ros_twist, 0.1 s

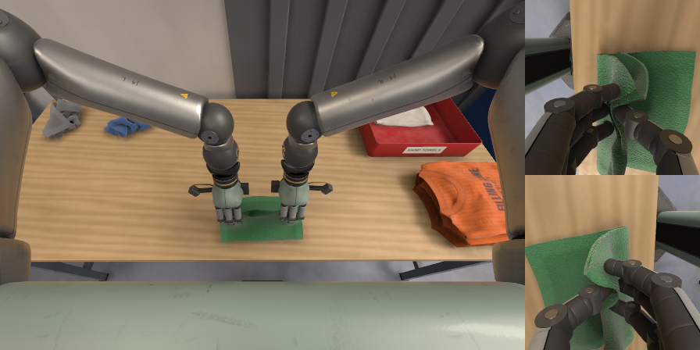R 366 -79 907, -22 0 -98, -98 0 22, 3, tips 0 -9 145, 23 1 145, 0 12 147, -23 1 146. L 359 87 907, -22 -1 -97, 97 0 -22, 4, tips 0 11 145, 23 -2 146, 0 -11 148, -23 -4 147. Base. Head 0 57. Camera 125 0 1493, 54 0 -84, 0 -100 0

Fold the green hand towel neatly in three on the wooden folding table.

right_twist: {linear: {x: 0.061, y: 0.000, z: -0.035}, angular: {x: -0.01, y: 0.08, z: 0.00}}
right_gripper: {position: 0.000}
right_thumb: {thumb_x: 0.000, thumb_y: 0.000, thumb_z: 0.000}
right_index: {index_x: 0.000, index_y: 0.000, index_z: 0.000}
right_middle: {middle_x: 0.000, middle_y: 0.000, middle_z: 0.000}
right_ring: {ring_x: 0.000, ring_y: 0.000, ring_z: 0.000}
left_twist: {linear: {x: 0.053, y: -0.001, z: -0.036}, angular: {x: 0.00, y: 0.04, z: 0.00}}
left_gripper: {position: 0.000}
left_thumb: {thumb_x: 0.000, thumb_y: 0.000, thumb_z: 0.000}
left_index: {index_x: 0.000, index_y: 0.000, index_z: 0.000}
left_middle: {middle_x: 0.000, middle_y: 0.000, middle_z: 0.000}
left_ring: {ring_x: 0.000, ring_y: 0.000, ring_z: 0.000}
cmd_vel: {linear: {x: 0.000, y: 0.000}, angular: {z: 0.00}}
head: {pan: 0.00, tilt: 0.00}
